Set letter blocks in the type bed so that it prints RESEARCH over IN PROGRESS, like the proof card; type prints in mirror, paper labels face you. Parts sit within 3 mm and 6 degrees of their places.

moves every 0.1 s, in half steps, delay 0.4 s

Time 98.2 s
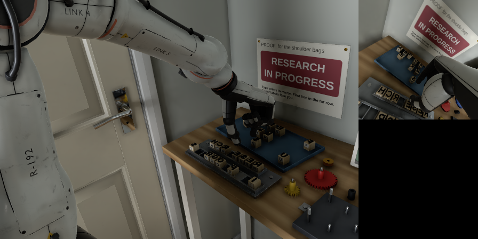C527 R539602424499600498584502554024t521535676i522598678m509561605r486557594l469556584e456493326

R502506500
hold
hold
R498500498i500498499
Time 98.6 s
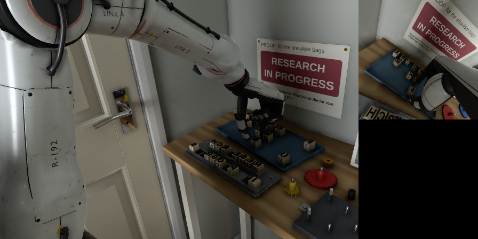C527 R546605431499600498585502553024t521535676i522598678m509561605r486557594l470556585e464496336

R498508498t500504500i500494499
R500516498
R500522498500502500500t500504500i499497500
R500522498t500506500i500495500
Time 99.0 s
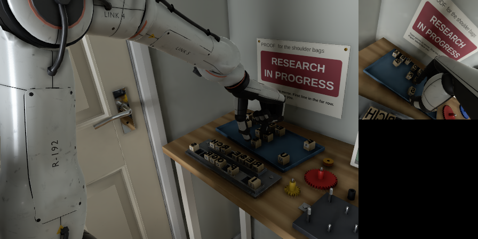C527 R547606431500600499585501553024t521535676i522598678m509561605r486557594l470556585e464496336

R498516500t500510500i501490500
R500510500t500510500i501490500
R500504498t500502499i500498499m500501500r500500499l500500499
Rt501506498i501495498m500500496r500500496l500500497
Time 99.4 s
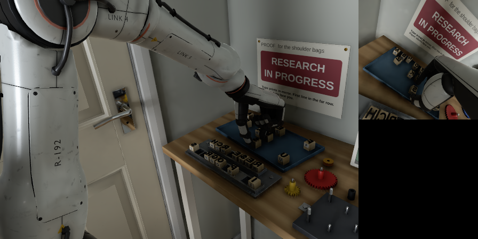C527 R547610431500600499585501552018t521539676i522593678m509561605r486557594l470556585e465496337

R498500498t501510496i501490496l501500496
Rm500500495r500500496l501501496
R498496498t501510497m500500495r500500496l501501496
R500488498r500500496
